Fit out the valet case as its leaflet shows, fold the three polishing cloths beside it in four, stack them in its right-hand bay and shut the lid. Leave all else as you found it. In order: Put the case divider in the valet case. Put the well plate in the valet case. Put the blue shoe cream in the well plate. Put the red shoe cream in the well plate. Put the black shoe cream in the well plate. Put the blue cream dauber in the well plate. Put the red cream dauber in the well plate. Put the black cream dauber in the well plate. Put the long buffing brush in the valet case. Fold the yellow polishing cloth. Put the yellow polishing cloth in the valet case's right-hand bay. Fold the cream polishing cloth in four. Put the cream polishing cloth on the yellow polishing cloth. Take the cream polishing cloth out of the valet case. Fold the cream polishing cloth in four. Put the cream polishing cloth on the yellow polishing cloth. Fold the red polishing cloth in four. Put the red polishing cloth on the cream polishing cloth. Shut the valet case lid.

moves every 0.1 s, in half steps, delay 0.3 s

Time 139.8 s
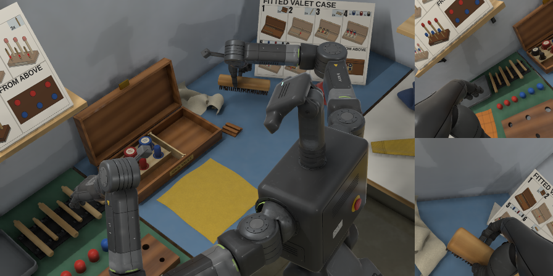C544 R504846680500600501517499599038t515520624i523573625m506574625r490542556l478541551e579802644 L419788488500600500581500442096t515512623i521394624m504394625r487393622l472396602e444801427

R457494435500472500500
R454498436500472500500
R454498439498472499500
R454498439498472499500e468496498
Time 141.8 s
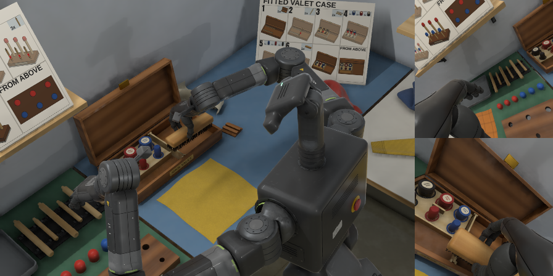C544 R458845614501600500430501571038t515520624i524573626m506574625r490543556l478542551e544801637 L419788488500600500581500442096t515512623i521394624m504394625r487393622l472396602e444801427

R449502445
R449502445
R448502446e443496450
R448502446
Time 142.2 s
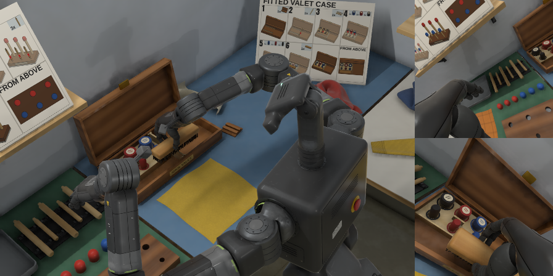C544 R447846602500600500428500569038t515520624i524573626m506574625r490543556l478542551e531801630 L419788488500600500581500442096t515512623i521394624m504394625r487393622l472396602e443801427

R453502450
R464518464500500500500
R476528481
R488534496
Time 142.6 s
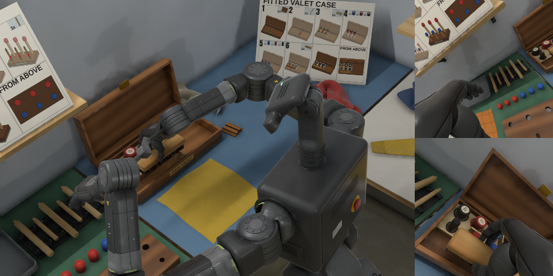C544 R436847591500600500428500569038t515520624i524573626m506574625r490543556l478542551e519801620 L419788488500600500581500442096t515512623i521394624m504394625r487393622l472396602e444801427

R496528502
R500514503
hold
hold
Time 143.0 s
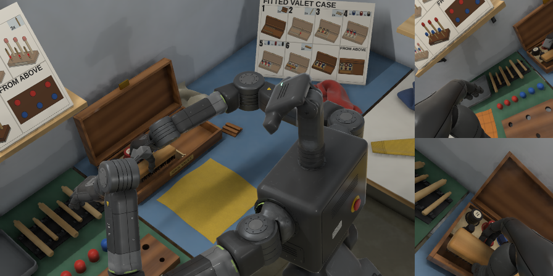C544 R429853586501600500428500569038t515520624i524573626m506574625r490543556l478542551e514804614 L419788488500600500581500442096t515512623i521394624m504394625r487393622l472396602e444801427

R504498501
R504498501
hold
hold
